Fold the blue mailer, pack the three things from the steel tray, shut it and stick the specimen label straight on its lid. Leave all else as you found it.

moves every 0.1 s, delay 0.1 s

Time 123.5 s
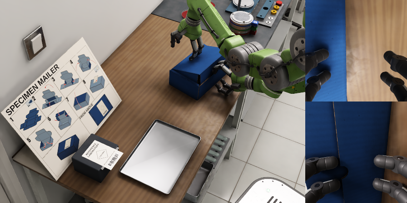C546 R566768540429537560528593476046t518469631i518531630m482531631r482469631e685729511 L534754565486598512425482564080t518548647i518452647m482452647r482547647e577704490

R504498496 L500503499
R506497494t501500500
R508496494t501502499i500497500m500497500r500503500 L502505497i500495500
R513492493t501507499i500492500m500492500r500508500 L503506496
R519487493t500510499i500488500m500488500r500512500 L503507496m500498500
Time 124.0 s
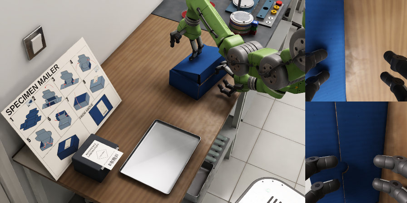C546 R570766538429537560528593475041t519471631i518528630m482528631r482472631e689728513 L534754565487598511425483564081t518548647i518451646m482451646r482547647e577703490

R521484493t500512499i500488500m500488500r500512500 L503508496i500495500
R521483496t500509500i500489500m500489500r500511500 L503508496m500498500
R519477507t500506500i500495500m500495500r500505500 L503509496
R518471520t500502500 L503510496i500495500m500498501
R517469526t500497499i500496498m500495498r500505498 L503509496
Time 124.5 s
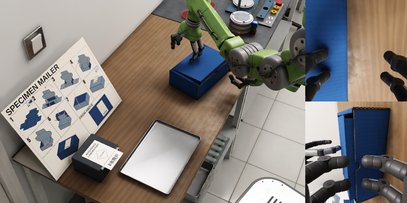C546 R580755540429538560529593475015t519485631i518515631m482515631r482485631e701723514 L535757565487598511425483564081t518548647i518451646m482452646r482547647e578705489

R515471524t500499500i500498500m500498500r500502500 L502507497
R509481515i500499500
R503494505500500499500t500502500i500499500m500499500r500501500 L501504498t500498500i500501500m500501500r500497500
R498498504499497493500t500499500i500502500m500502500r500498500 L501496498t500492500i500508500m500508500r500492500
R496498506498492488500t500494500i500508500m500508500r500492500 L501487497t500489500i500513500m500512500r500488500
